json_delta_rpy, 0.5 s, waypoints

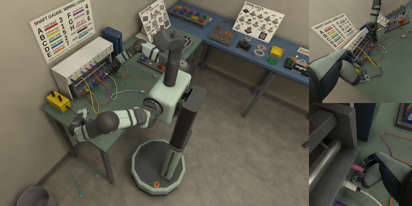R 656 -232 890, 60 32 -73, -10 -88 -47, 6, tips 14 25 90, 15 51 92, 5 38 53, -9 36 47. L 394 302 1102, 5 -41 -91, -67 66 -34, 14, tips 14 -21 90, 14 -58 91, 6 -37 62, -8 -34 55. Base. Camera -178 748 2106, 23 -57 -79, -88 -47 8

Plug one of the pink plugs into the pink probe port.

{"right": {"position": {"x": -0.4, "y": -0.7, "z": 0.0}, "rotation": {"roll": 0.2, "pitch": 0.2, "yaw": 0.1}, "grip": 0.18, "thumb": {"thumb_x": -0.2, "thumb_y": -4.8, "thumb_z": 1.3}, "index": {"index_x": -1.3, "index_y": 6.9, "index_z": -0.1}, "middle": {"middle_x": 0.0, "middle_y": -0.6, "middle_z": 8.4}, "ring": {"ring_x": 0.1, "ring_y": -2.2, "ring_z": 8.4}}, "left": {"position": {"x": -0.4, "y": -0.3, "z": 0.2}, "rotation": {"roll": 0.0, "pitch": 0.0, "yaw": -0.1}, "grip": 0.16, "thumb": {"thumb_x": 0.1, "thumb_y": 0.1, "thumb_z": -0.3}, "index": {"index_x": 0.1, "index_y": -0.7, "index_z": -0.1}, "middle": {"middle_x": 0.0, "middle_y": 0.6, "middle_z": -0.3}, "ring": {"ring_x": -0.3, "ring_y": 0.0, "ring_z": 0.2}}, "base": {"forward": -0.3, "left": -0.7, "turn_left": 0.0}}
